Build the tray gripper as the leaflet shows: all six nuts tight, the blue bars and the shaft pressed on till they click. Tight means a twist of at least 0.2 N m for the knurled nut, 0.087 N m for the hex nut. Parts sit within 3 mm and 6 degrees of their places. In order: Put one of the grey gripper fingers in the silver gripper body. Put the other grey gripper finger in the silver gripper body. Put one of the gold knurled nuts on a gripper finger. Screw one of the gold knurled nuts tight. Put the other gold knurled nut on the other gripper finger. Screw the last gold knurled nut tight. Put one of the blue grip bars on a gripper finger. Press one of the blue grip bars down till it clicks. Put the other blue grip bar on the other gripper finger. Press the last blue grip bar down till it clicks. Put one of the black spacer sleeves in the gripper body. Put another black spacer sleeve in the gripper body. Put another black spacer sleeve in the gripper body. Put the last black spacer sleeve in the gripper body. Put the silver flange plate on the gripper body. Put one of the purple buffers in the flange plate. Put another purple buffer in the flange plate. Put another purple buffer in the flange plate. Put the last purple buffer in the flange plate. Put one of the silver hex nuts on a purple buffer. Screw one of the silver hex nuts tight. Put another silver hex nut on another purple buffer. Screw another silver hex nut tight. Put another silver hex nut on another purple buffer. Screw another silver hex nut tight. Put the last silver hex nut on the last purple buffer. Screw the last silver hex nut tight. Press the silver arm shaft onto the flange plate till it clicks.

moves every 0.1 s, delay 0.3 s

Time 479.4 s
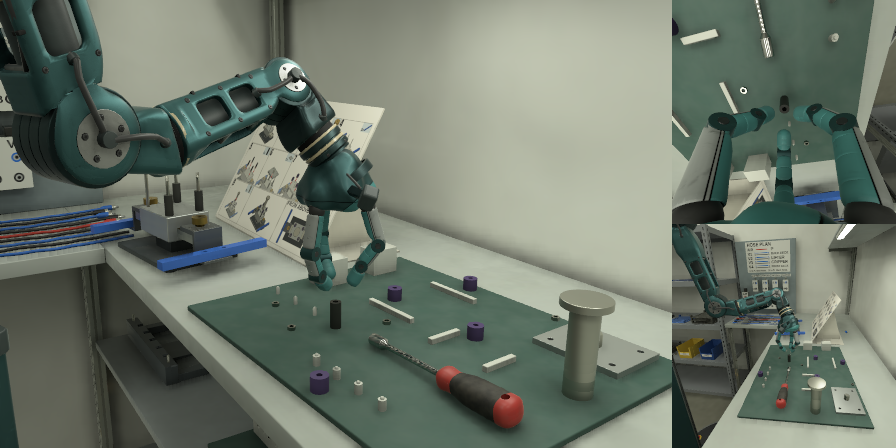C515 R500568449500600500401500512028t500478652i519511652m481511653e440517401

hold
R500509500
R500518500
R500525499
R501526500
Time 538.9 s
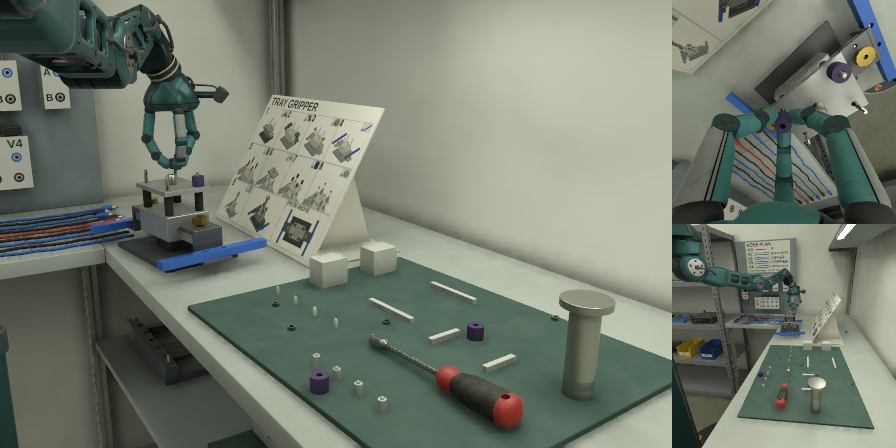C515 R427547550500600499448500414015t500483652i513507652m486508652e422499470

R501499502i486497494m514496494
R500499502i486497494m514496494
R499499501i486497493m516495492
R498500500i486497493m516494492
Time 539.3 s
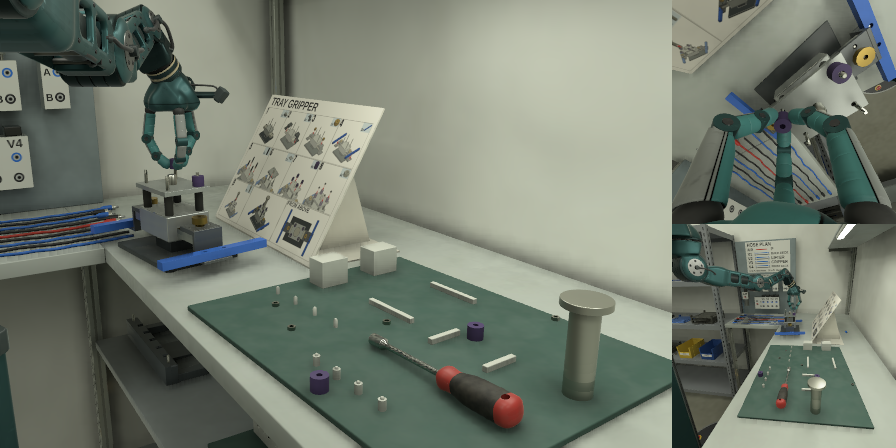C515 R427547550500600499448499414015t500483652i513507652m486508652e422498470

Ri486498493m516494492
R499500499i486498493m515495492
R500499498i486498494m515495493
R501500497i486498494m515495493
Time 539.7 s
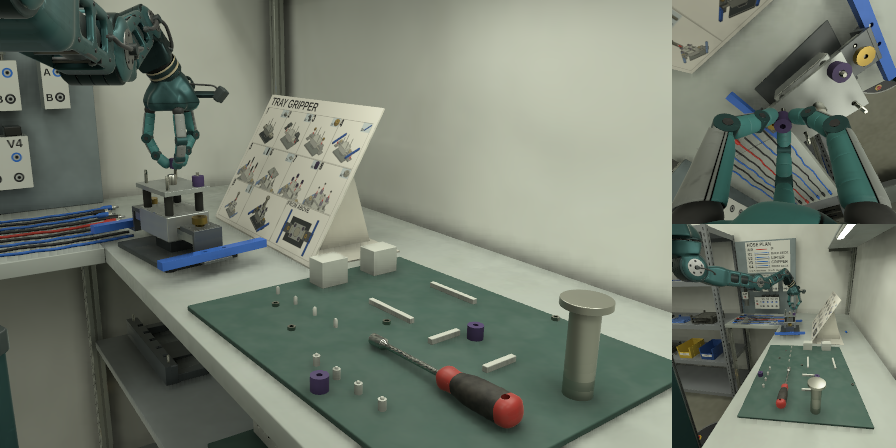C515 R426547550500600500448500415015t500483652i513507652m487508652e422498470

Ri486498494m514495493
Ri486498494m515495493
R502500499i486498494m515495493
R502499500i486498494m515495493
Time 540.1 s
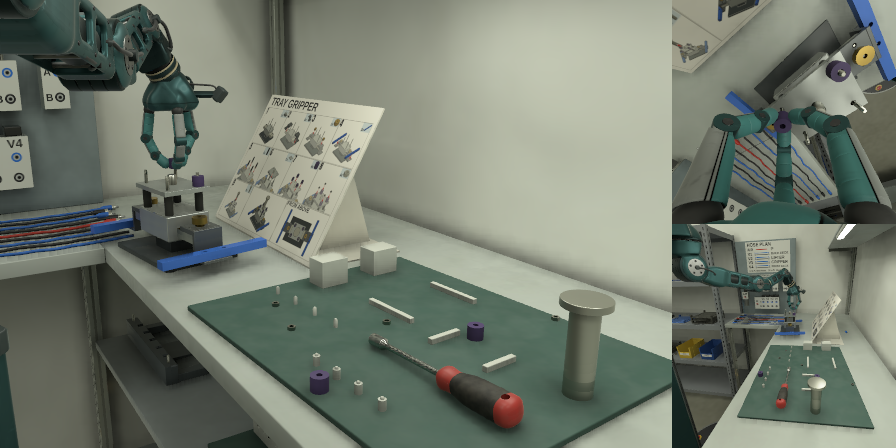C515 R426547550500600500448500415015t500483652i513507652m487508652e422500470

R503500501i486498494m514496493
R503500502i486498494m515495493
Ri486498494m514496493
R501500501i486498494m514496493
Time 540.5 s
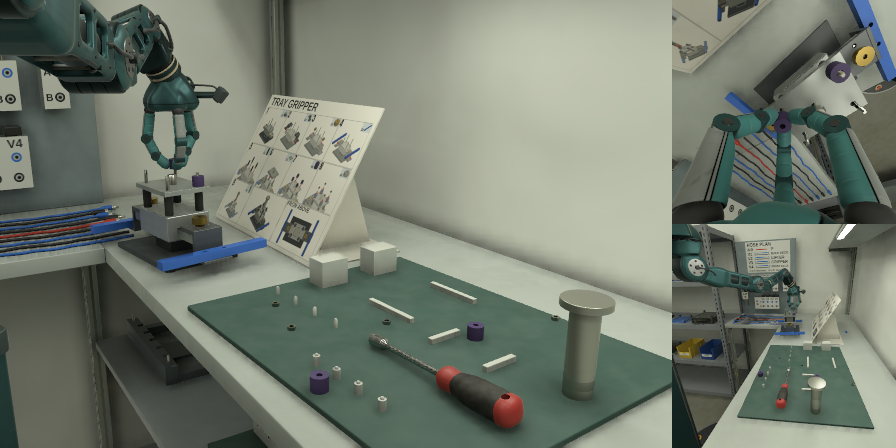C515 R426547550500600500448500414015t500483652i513507652m487508652e422500470

R500500500i486498494m514496493
Ri486498494m515496493
Ri486498494m515495492
Ri486498494m515496493
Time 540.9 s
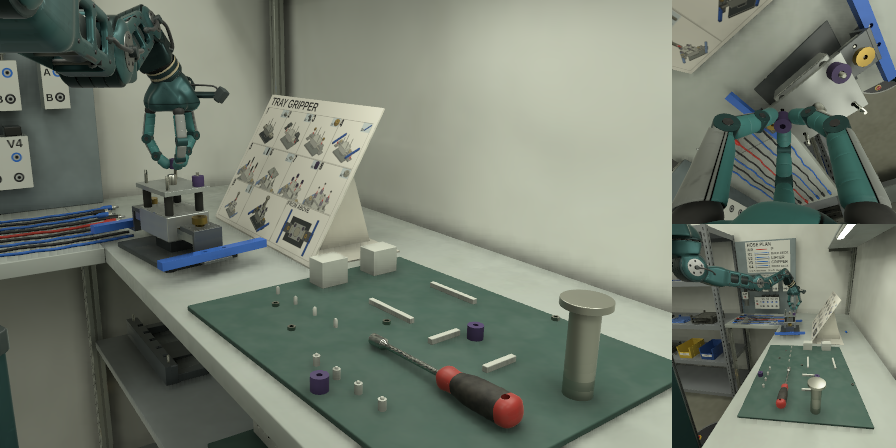C515 R427547550500600499448500414015t500483652i513507652m486508652e422499470

Ri486498494m515496493
Ri486498494m515496493
R500506500i486498494m515496493
R500512500i486498494m515496493
R500514500i486498494m515496493
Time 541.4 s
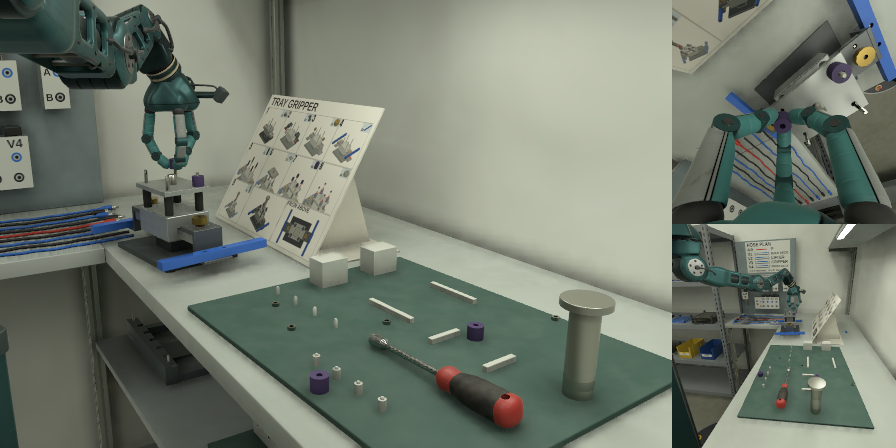C515 R427547550500600500448500414015t500483652i513507652m487508652e422499470

R500514500i486498494m514497494
R501515500i486498494m514497494
R501507501i486498494m515496493
Ri486498494m514497494
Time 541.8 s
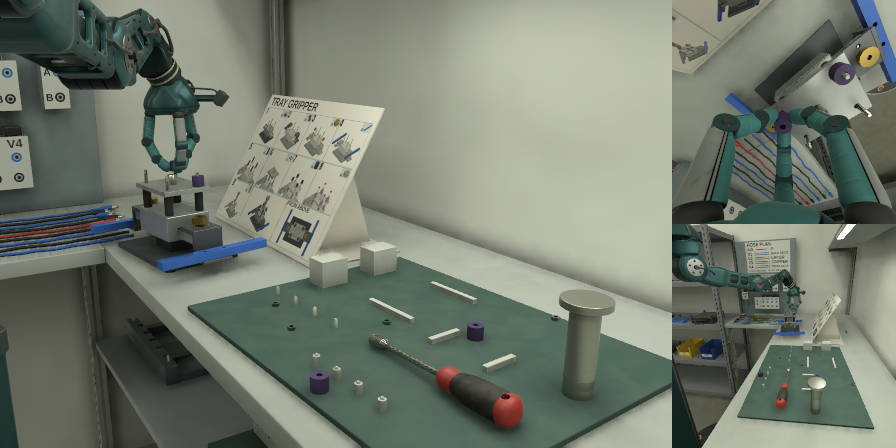C515 R427549550500600501448500415015t500483652i513507652m487508652e422499470

Ri486498494m514497494
Rt500506497i490498495m511498495
Rt500502499i496500499m504499499
Rt500499500i501500500m499500500
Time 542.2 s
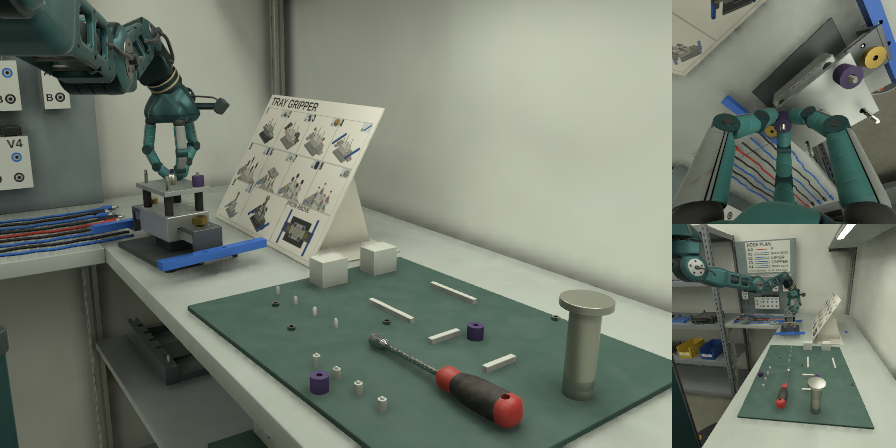C515 R427552550500600500448500415015t500483652i513507652m487508652e422501469

Rt500499500i501501500
Rt500498500i502501500m498501500
Rt500498500i502501500m498501500
Rt500494500i506504500m494504500
Ri507504500m492504500
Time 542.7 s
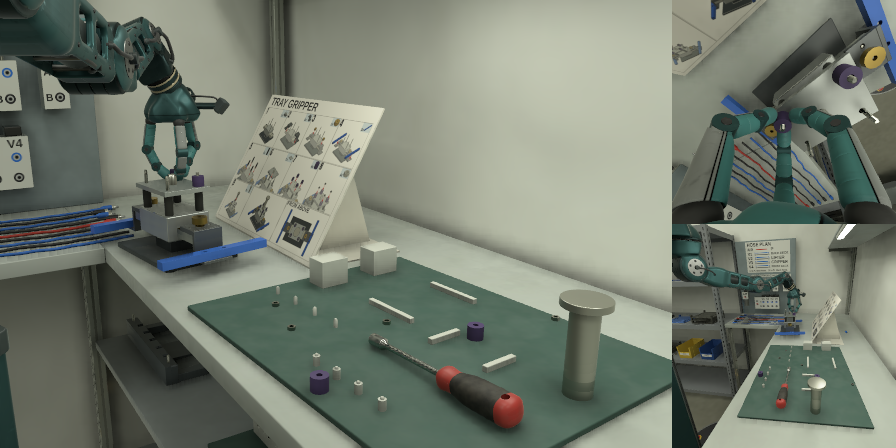C515 R427552550500600500448500415018t500481652i514508652m485509652e422501469

Ri507504500m492505500
Ri506503501m493504501
hold
R499500500i503502501
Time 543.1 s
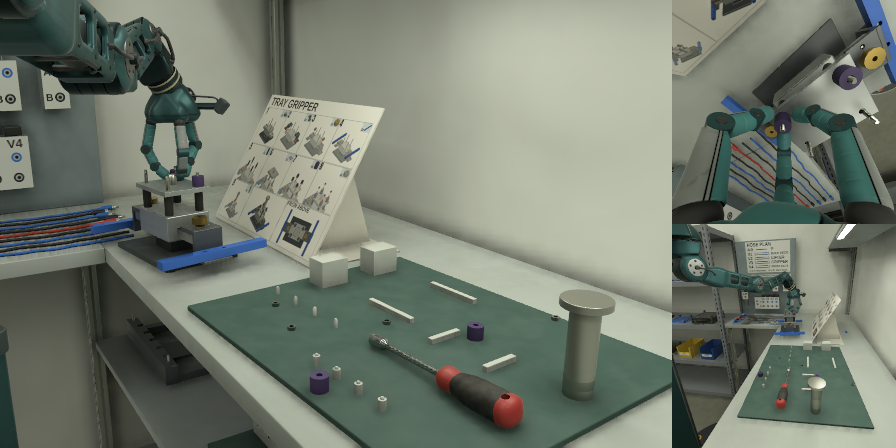C515 R427552550500600500448500415028t500476652i518511652m481511652e422501469

R499501500
hold
Rm499500501
R500499500t500499501m500500501
R500490500i501500501
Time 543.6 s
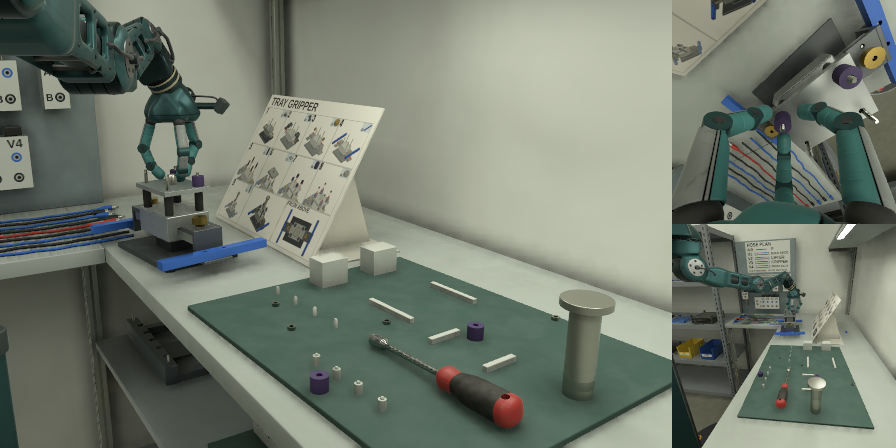C515 R427552550500600500448500414037t500475652i523513652m476514652e422501469

R501480500i499499500m501499500
R503470497m502499500
R507468492500502500500
R512478484500504500500i499499500m502499500
R517491478500505500500
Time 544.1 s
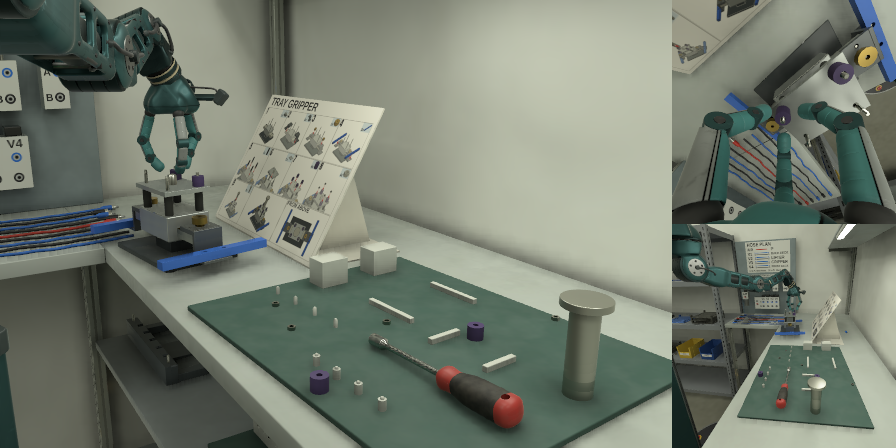C515 R427547550500600500448500414038t500474653i524514653m476514653e422500470

R521501472499507500500
R524502468499508500500
R527503463500509500500
R529503459500509500500
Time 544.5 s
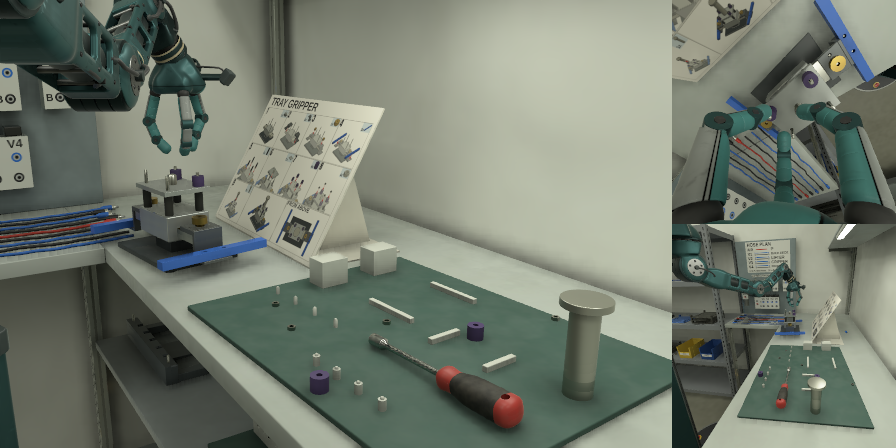C515 R432539543500600501443501418035t500474653i522513653m478513653e424506468

R532503456501510500500
R533503454502511500500
R534503453504512499500
R535503452505512498500
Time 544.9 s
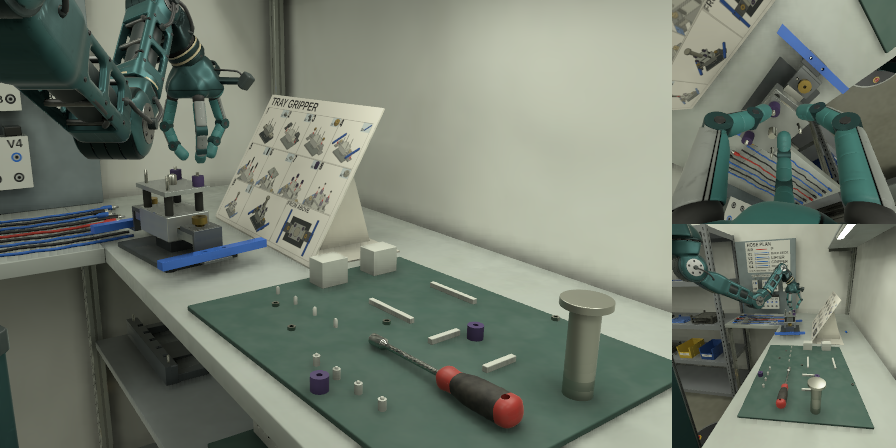C515 R443540527500600502433501425035t500474653i522513653m478513653e429521461

R537503453505512498500
R539503455504512499500
R543503460503513499500
R548504467502514499500
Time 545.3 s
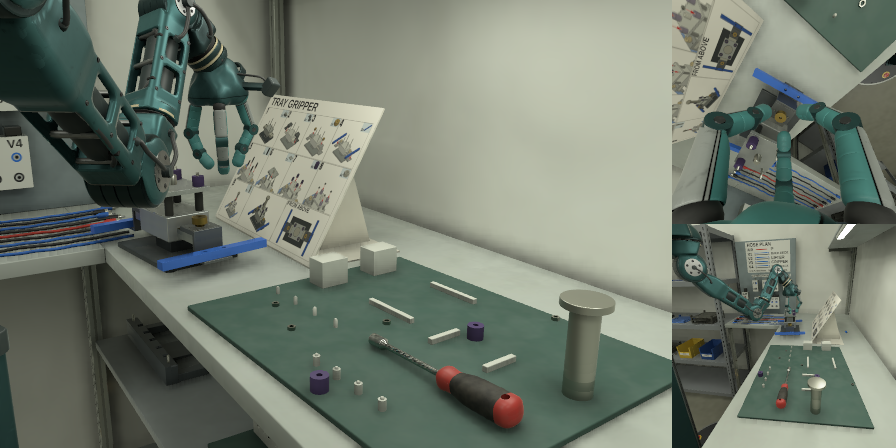C515 R457541508502600509422507438035t500474653i522513653m478513653e435534451

R553504477499515500500
R557504486496515501500
R558503493494516502500
R559503495494516503500
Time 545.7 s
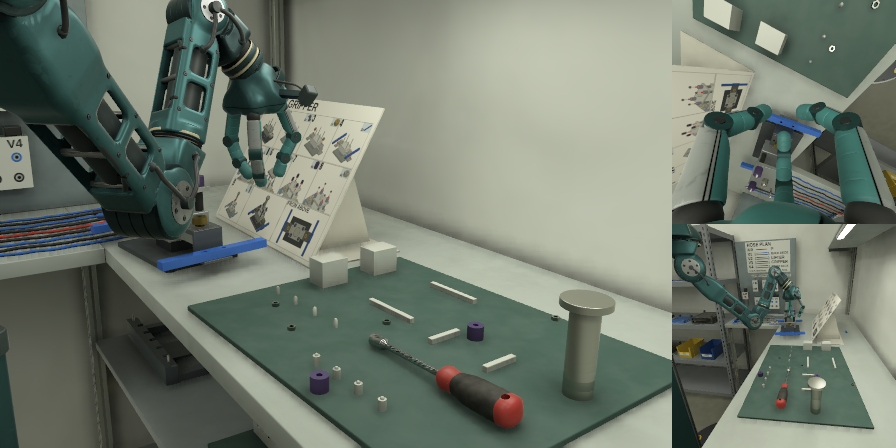C515 R475542492505599513412511454035t500474653i522513653m478513653e444542442

R559503495495516503500
R558504493496516503500
R555507486497516502500
R552510478498517501500
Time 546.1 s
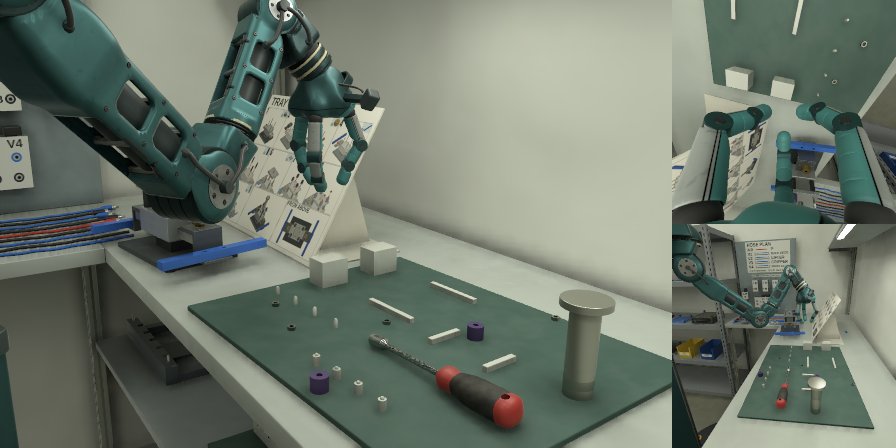C515 R499544489503600505403504474035t500474653i522513653m478513653e457537442

R545514468499517500500
R537517460500516500500
R529520454500515499500
R525521452500515499500
